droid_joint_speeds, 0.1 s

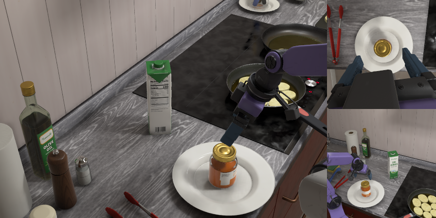R joints -52 70 -18 135 15 45 -38, 336 63 1105, 36 7 -93, 18 -98 0, 94. Camera 12 833 1783, 45 -66 -60, -83 -56 -1

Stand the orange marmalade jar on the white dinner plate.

[-0.02, 0.01, -0.04, 0.00, -0.01, 0.03, 0.03, 0.00]
